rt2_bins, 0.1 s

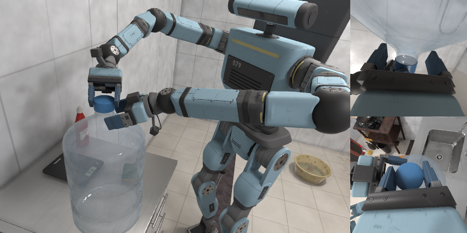R 794 103 482, 30 79 -53, 93 -36 0, 60. L 766 113 436, 81 -45 -37, 49 87 0, 91. Camera 948 748 808, -46 -74 -49, -87 48 11

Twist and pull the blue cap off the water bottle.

0 128 128 128 128 128 123 118 128 128 128 128 128 128 11
